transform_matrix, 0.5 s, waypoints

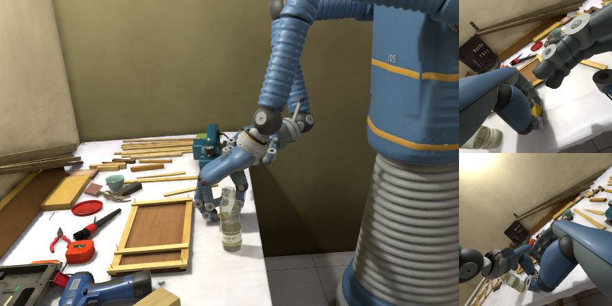R 673 172 156, 33 91 -23, 94 -34 1, 80, tips 27 22 198, 42 128 200, 11 128 199, -18 65 107. L 773 251 26, -1 0 -100, -100 5 1, 40, tips 27 -40 198, 42 -106 199, 11 -105 199, -18 -65 107. Camera 848 1406 632, -9 -94 -34, -99 11 -7
right matrix: 0.074 0.940 0.332 0.673 0.219 -0.340 0.914 0.172 0.973 0.005 -0.231 0.156; gripper: 0.080; thumb: 0.027 0.022 0.198; index: 0.042 0.128 0.200; middle: 0.011 0.128 0.199; ring: -0.018 0.065 0.107
left matrix: -0.054 -0.999 -0.005 0.773 -0.999 0.054 0.001 0.251 0.000 0.005 -1.000 0.026; gripper: 0.040; thumb: 0.027 -0.040 0.198; index: 0.042 -0.106 0.199; middle: 0.011 -0.105 0.199; ring: -0.018 -0.065 0.107

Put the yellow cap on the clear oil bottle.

right gripper: 0.081
left matrix: -0.054 -0.999 -0.001 0.773 -0.999 0.054 0.000 0.250 0.000 0.001 -1.000 0.025; gripper: 0.028; thumb: 0.027 -0.044 0.198; index: 0.042 -0.099 0.199; middle: 0.012 -0.100 0.200
